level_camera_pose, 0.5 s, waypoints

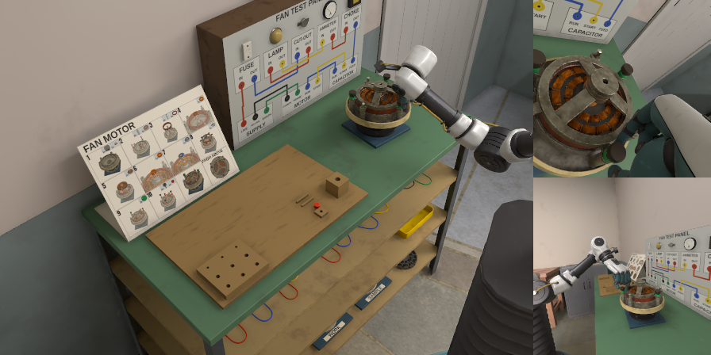R 374 942 1374, 0 100 0, 11 0 99, 14, tips 11 26 123, 15 68 125, 7 43 67, -9 40 59, -22 40 53. Base. Camera 1098, -3 67 74, 100 4 0
R593735594500600500511500599014t500500500i500500500m500500500r500500500l500500500 B500500500

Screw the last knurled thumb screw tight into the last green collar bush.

R594736594500600500454500589015t503499501m500500506r500500504l501499504
